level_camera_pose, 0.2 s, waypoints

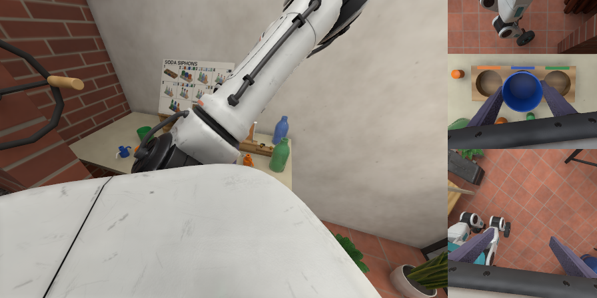R 257 234 -395, 0 100 0, 19 0 -98, 128. L -3 410 436, -3 98 -17, -98 0 18, 81. Base. Head 79 38. Camera 532, 0 62 78, 100 0 0
R564559151500600500519500402128 L499602359497598483402500518081 B500500500 E500500

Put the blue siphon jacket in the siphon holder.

R564558151 L500603359496598483402500518069
